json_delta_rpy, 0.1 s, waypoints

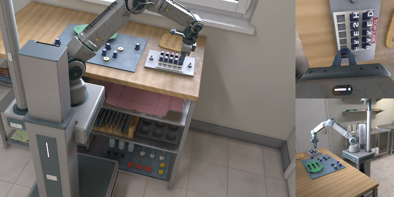R 453 -466 82, 8 9 -99, 100 0 8, 20. Base. Camera -948 -418 971, 76 5 -65, 17 -98 11

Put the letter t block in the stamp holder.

{"arm": {"position": {"x": -0.5, "y": 0.8, "z": -9.0}, "grip": 0.00}}
